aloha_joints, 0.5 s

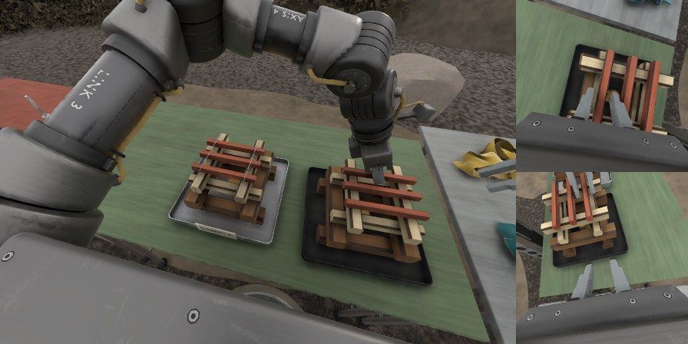R joints 121 66 -118 91 -72 49 -150, 480 -409 176, -2 64 -77, 100 3 0, 30. L joints 112 -8 -104 90 -44 15 -71, 462 -187 154, 1 -47 -88, -100 -3 0, 30. Torso joints 613. Base. Camera 123 18 521, 59 15 -79, 24 -97 0
[1.958, -0.134, -1.810, 1.565, -0.776, 0.262, -1.238, 0.27, 2.115, 1.160, -2.054, 1.590, -1.254, 0.849, -2.617, 0.27, 0.613, 0.000, 0.000, 0.000]

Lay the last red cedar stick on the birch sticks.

[2.063, 0.118, -1.762, 1.764, -0.822, 0.348, -1.251, 0.27, 2.116, 1.160, -2.055, 1.589, -1.254, 0.850, -2.618, 0.27, 0.613, 0.000, 0.000, 0.000]
